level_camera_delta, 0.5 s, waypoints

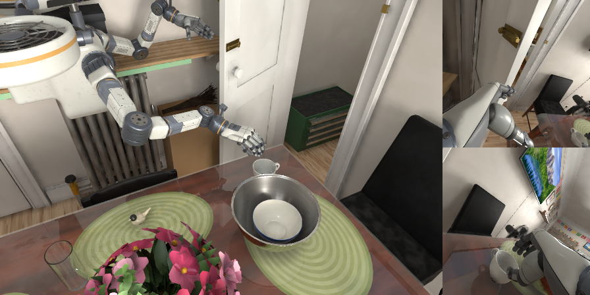R 124 696 796, 50 84 -22, 76 -55 -35, 34, tips 15 22 124, 21 71 125, 4 71 125, -13 71 122, -28 74 109. L -91 458 1296, 47 54 -70, -82 -4 -58, 96, tips 15 12 123, 21 -106 124, 4 -106 125, -13 -107 122, -28 -104 102. Camera 807, 0 65 76, 100 0 0

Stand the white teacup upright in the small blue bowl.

R500508502501500504501t500500500i500500500m500499500r500498500l500497500 L500500500
